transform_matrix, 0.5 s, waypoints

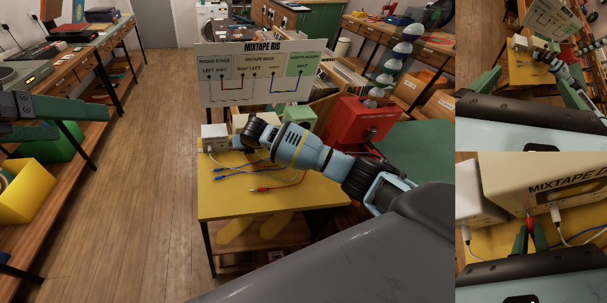R 636 -287 870, 53 -13 -84, -24 -97 0, 14. L 407 97 1249, 53 -63 -56, -48 -77 42, 110. Base. Camera 138 -29 1403, 67 -25 -70, -35 -94 0
right matrix: 0.816 -0.238 0.527 0.636 -0.201 -0.971 -0.128 -0.287 0.543 -0.002 -0.840 0.870; gripper: 0.014
left matrix: 0.697 -0.482 0.530 0.407 -0.051 -0.771 -0.635 0.097 0.715 0.416 -0.562 1.249; gripper: 0.110
base: 0.000 0.000 0.000

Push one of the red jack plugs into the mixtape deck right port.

right matrix: 0.811 -0.238 0.534 0.653 -0.200 -0.971 -0.128 -0.291 0.549 -0.003 -0.836 0.870; gripper: 0.000
left matrix: 0.698 -0.482 0.529 0.408 -0.051 -0.771 -0.635 0.097 0.714 0.416 -0.563 1.249
